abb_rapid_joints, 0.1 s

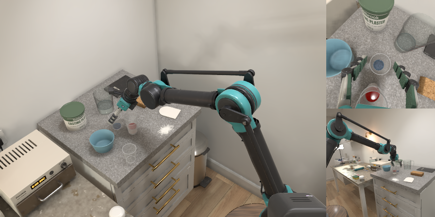R joints -42 33 113 13 60 155, 793 562 74, 24 49 -84, 90 -44 0, 80. Camera -358 395 1093, 75 -4 -66, -8 -100 -4
MoveAbsJ [-42.4,32.9,112.9,13.4,59.5,155.0], vmax, fine, tool0;
g_MoveTo 80.2;

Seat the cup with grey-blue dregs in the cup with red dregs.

MoveAbsJ [-42.5,33.0,112.8,13.3,59.6,155.1], vmax, fine, tool0;
g_MoveTo 56.1;
